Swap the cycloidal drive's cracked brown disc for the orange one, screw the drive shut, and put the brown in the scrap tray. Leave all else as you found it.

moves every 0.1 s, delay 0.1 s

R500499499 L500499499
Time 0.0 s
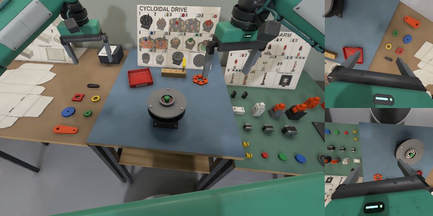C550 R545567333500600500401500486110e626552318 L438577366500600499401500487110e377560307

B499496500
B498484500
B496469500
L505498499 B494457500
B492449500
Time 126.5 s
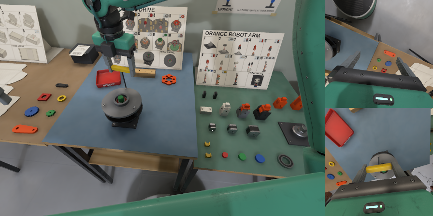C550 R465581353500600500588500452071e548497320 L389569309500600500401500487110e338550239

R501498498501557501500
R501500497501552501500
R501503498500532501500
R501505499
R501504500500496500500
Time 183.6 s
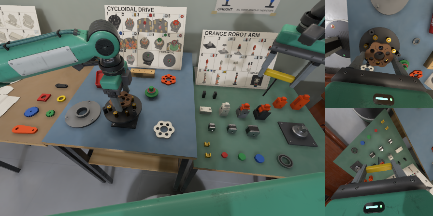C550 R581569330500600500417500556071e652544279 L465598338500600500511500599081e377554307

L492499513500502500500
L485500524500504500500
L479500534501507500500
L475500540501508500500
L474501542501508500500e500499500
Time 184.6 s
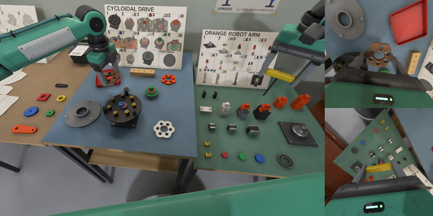C550 R581568329500600500417500556071e652544279 L445599373501600499533501594081e379554308

L476507539501508501500
L479511534501507501500
L483510530502506500500
L486512524502506500500
L489513518501505500500
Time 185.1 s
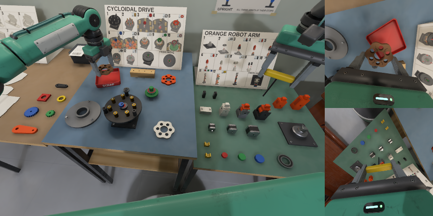C550 R581570329500600500417500556071e652544279 L433606395500600500547500588081e388558313

L493514511500503500500
L496513506501502500500
L498509502501502500500
L499505499
L500502499
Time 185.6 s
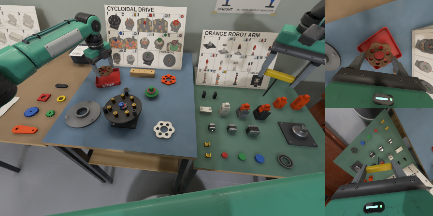C550 R581570329500600500417500556071e653544279 L430613400500600500552500586081e390560314

hold
hold
hold
L501504499
L503509500
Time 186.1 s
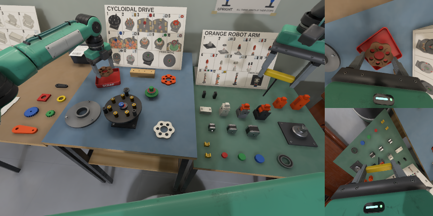C550 R581570329500600500417500556071e653544279 L431614400501600500552500585081e390561315

L503515501
L501518500
L499517499
L499513499
L499508499
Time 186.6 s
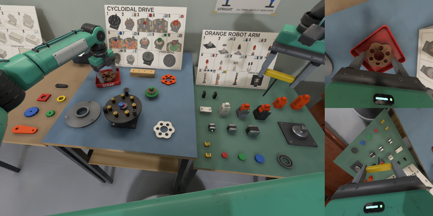C550 R581570329500600500417500556071e653544279 L431623401501600500552500585081e391565315

L500504498
hold
L499500499500500500514
L499500499500500500507
hold
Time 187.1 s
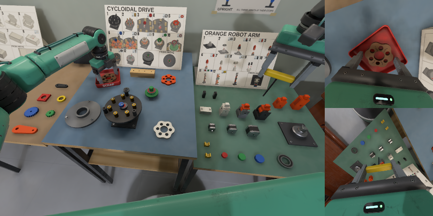C550 R581570329500600500417500556071e653544279 L431625401500600500552500586095e391567315

hold
hold
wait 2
L499491499
L500484499
L504478499500499500500e504488502
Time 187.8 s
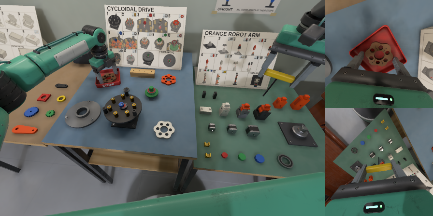C550 R581570329500600500417500556071e653544279 L431623401500600500552500586088e391566315

L512476499500497500500e508487504
L527480499500494500500e517490509
L542488498500492500507
L550493498500492500500
L553495499500491500500
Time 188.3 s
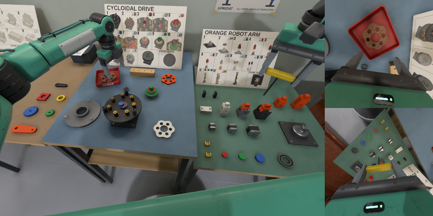C550 R581569329500600500417500556071e652544279 L446613400500600500543500590095e397560318

L553497499500491500500
L554498498500491500500e539496511
L553498498500491500500
L553498499501491500500
L552500498501492499500
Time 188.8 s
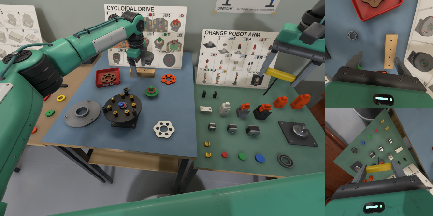C550 R581569329500600500417500556071e652544279 L479612400500600500525500597095e422559325

L549501498500492500500
L545502499500492500500
L540502499501493500500
L533503498501495499500
L528505498501496499500e533500498
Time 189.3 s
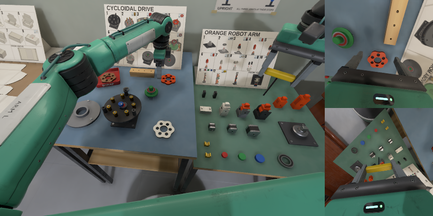C550 R581569329500600500417500556071e652543279 L501613399500600500513500599095e441560326

L520507499500496500500
L513507499500497500500
L507507498
L501505499501499500500
hold
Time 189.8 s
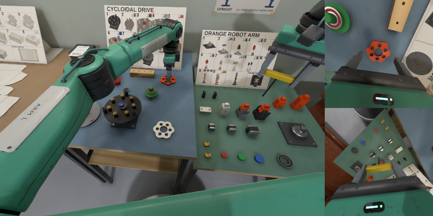C550 R580570329500600500417500556071e652544279 L510618399500600500507500600095e452562325

hold
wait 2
L499499498
hold
L498498498
hold
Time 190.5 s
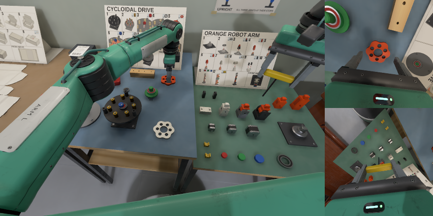C550 R580570329500600500417500556071e652544279 L510619399500600500507500600095e452562325

hold
hold
L500499498
hold
L499499498
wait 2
L501503497
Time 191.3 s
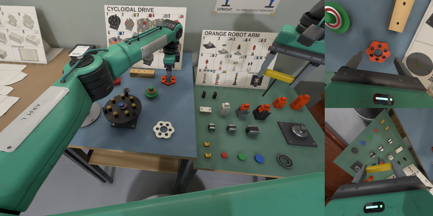C550 R580570329500600500417500556071e652544279 L510619399500600500507500600095e452562325

L502508496
L501513497
L500515498
L500511498
L499506498
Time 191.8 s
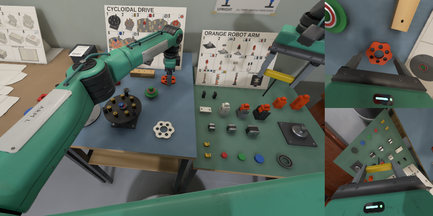C550 R580570329500600500417500556071e652544279 L511624399500600500507500600095e452566325

hold
hold
L499499499500499500460
L499499499500499500460
L500499498500500500460
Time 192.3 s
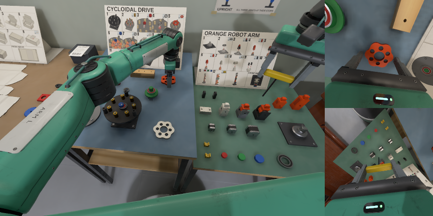C550 R580570329500600500417500556071e652544279 L510626399500600500506500600089e452567324

L499499498500500500490
L499499498500500500490
L499499498500500500490
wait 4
L499493498
L499487498
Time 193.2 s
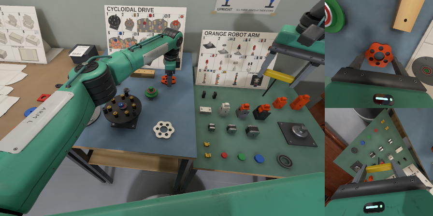C550 R580570329500600500417500556071e652544279 L511626398500600500506500600081e453567324

L499480499
L499477499
L499481498
L499489498
L499494498
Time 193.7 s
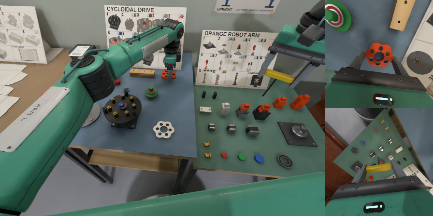C550 R580570329500600500417500556071e652544279 L511617399500600500506500600081e452562325

hold
hold
hold
L497492497
L495484494
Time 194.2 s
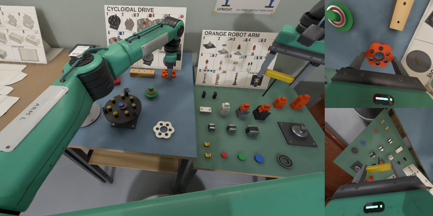C550 R580570329500600500417500556071e652544279 L511616398500600500506500600081e452562325

Re500500500 L488477484500501499500e471488503
L480474472
L472475463
L469481458499501500500
L467486456
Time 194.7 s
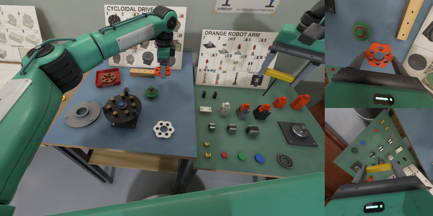C550 R580569329500600500417500556071e652543279 L499603384500600501508499600081e425556325

L467489455e448497490
L467492454499501500500
L467494455
L467496456
L469497457498501500500
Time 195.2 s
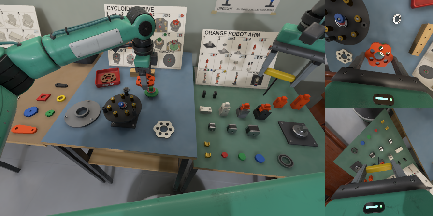C550 R581569329500600500417500556071e652543279 L483598363500600501509499600081e402555320

L472497461
L475498466
L478499470
L481499475
L485499480500501500500e483499489
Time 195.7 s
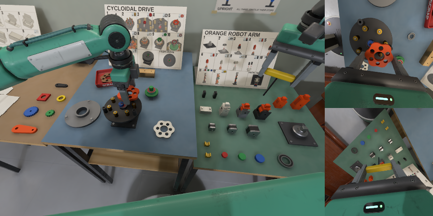C550 R581569329500600500417500556071e652543279 L469598343500600500509500600081e382557310

Re499501503 L488499484e488498491
L492499489e491500494
L495500493e496502497
Le499499499
hold
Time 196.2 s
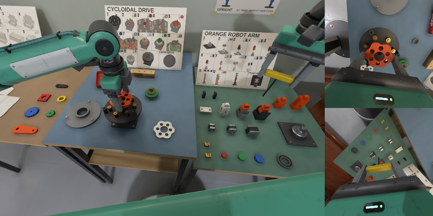C550 R581570330500600500417500556071e652544279 L465598338500600500510500599081e377557307

L499498499
hold
hold
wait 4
L499503499
L499507499
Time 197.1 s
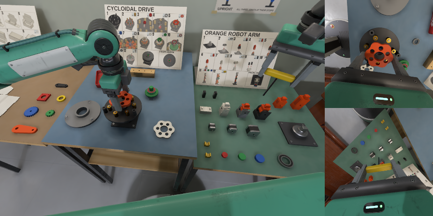C550 R581569330500600500417500556071e652544279 L465598338500600500510500599081e377556307

L499508499
L499506499
L500504499
L500503499
L499502499
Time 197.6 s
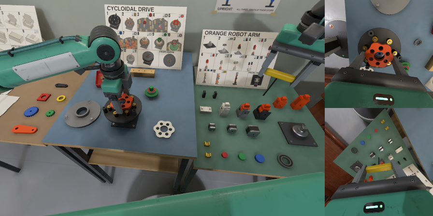C550 R581569330500600500417500556071e652544279 L465602338500600500510500599081e377558307

L498502499
L499501499500500498500
L499501499499500497500
L499501499499500495500
L499502499500500494500
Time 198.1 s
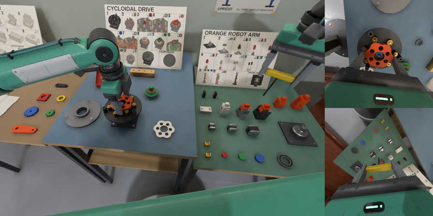C550 R581569329500600500417500556071e652544279 L465603338505600499510500599081e375560305

L499502499500500495500
L499501499500500496500
L500501499
L500502499
L500502499
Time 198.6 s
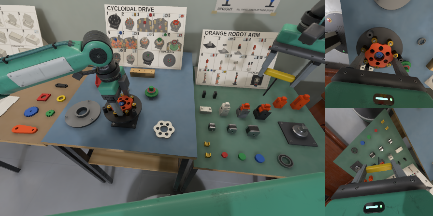C550 R581569330500600500417500556071e652544279 L465604338511599499510500599081e373563303

hold
L500500498
L500500498500500501500
L500500499500500504500
L500500499500500506500
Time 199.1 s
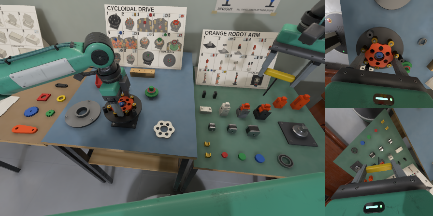C550 R581569330500600500417500556071e653544279 L465605338508600499510500599081e374562305

L499500499501500506500
L499500499501500505500
L499500499500500503500
hold
hold
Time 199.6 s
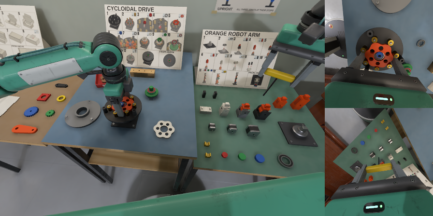C550 R581569329500600500417500556071e652544279 L465606338500600500510500599081e377561307

hold
hold
hold
L499500499
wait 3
L499500499
L499501499
L499501499
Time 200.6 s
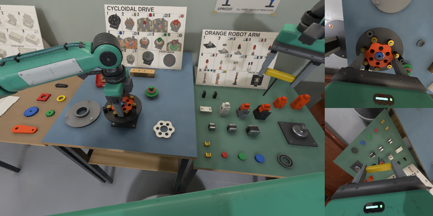C550 R581569330500600500417500556071e652544279 L465606338500600500510500599081e377561307

L499501499
L499502499
L499502499
hold
L500501499500500500514
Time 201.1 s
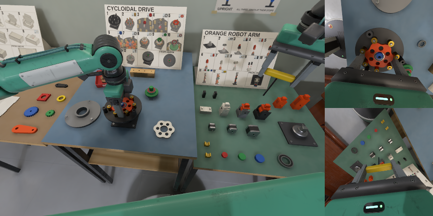C550 R581569330500600500417500556071e652544279 L465607338500600500510500599081e377561307

L500500499500500500506
hold
hold
hold
hold
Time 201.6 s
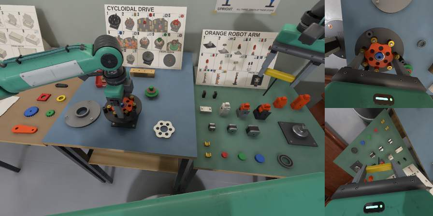C550 R581569330500600500417500556071e652544279 L465607338500600500510500599087e377561307

L499493499
L499486499
L499478500
L498474503
L496477516
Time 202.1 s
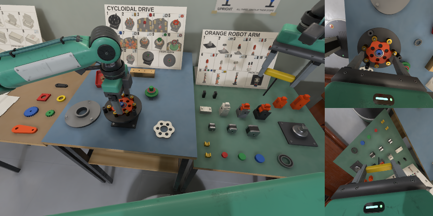C550 R581569330500600500417500556071e652544279 L465599339500600500510500599087e377557307

L493484530500500500460
L491491540e509492506
L490497545
L490503547
L490510545
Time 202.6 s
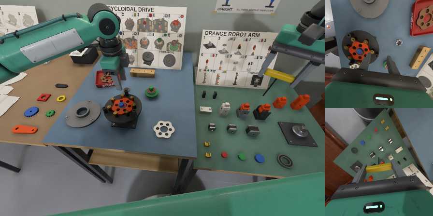C550 R581569330500600500417500556071e652544279 L461595361500600499510501599047e383555311

L490517540
L492523534
L494526526
L496528517e506511503
L497526510
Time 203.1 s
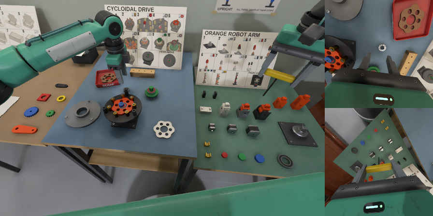C550 R581569329500600500417500556071e652544279 L457606377500600499510501599047e388559314

L498523505
L498519501
L499515500
L499509499
L500505499
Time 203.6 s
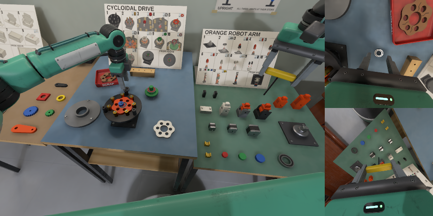C550 R581568329500600500417500556071e652544279 L457617380500600500510500599047e389564314

L500502499
hold
L499499499
hold
L499500499
L499504499
L499508499
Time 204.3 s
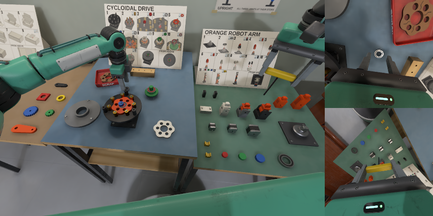C550 R581568329500600500417500556071e652544279 L457618380500600500510500599047e389565314

L499512499
L500513499
L500510499
L499505499
L499502499
